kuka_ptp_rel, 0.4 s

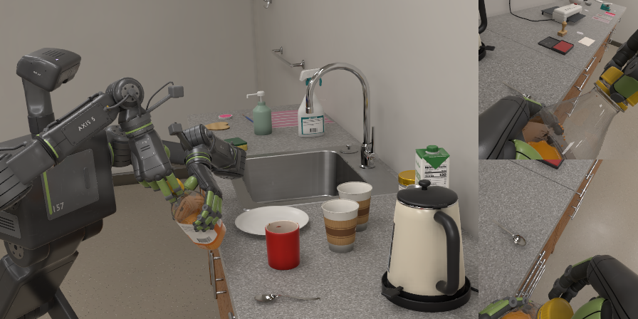R joints 110 21 -73 90 94 -102 122, 467 -1 242, -12 55 -82, 67 -57 -48, 33, tips 15 23 124, 24 69 125, 6 72 126, -10 43 56, -22 41 51. L joints 67 45 -49 124 68 -70 87, 451 45 147, -7 -71 -70, -100 2 8, 49, tips 12 -14 123, 21 -79 125, 4 -76 130, -13 -81 122, -27 -86 110. Torso joints 374. Camera 1398 -938 696, -60 75 -29, 79 61 -7

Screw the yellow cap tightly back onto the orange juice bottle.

R: PTP_REL {A1 3.74, A2 -1.66, A3 -5.01, A4 -4.09, A5 5.59, A6 -0.48, A7 5.01}
R: GRIP(37.7)
R: SET_thumb({thumb_x -1.6, thumb_y -19.3, thumb_z 3.3})
R: SET_index({index_x 1.2, index_y 10.8, index_z 1.9})
R: SET_middle({middle_x -0.1, middle_y 10.2, middle_z 2.5})
L: PTP_REL {A1 0.06, A2 -0.03, A3 0.01, A4 -0.06, A5 0.06, A6 -0.03, A7 -0.03}
L: GRIP(34.1)
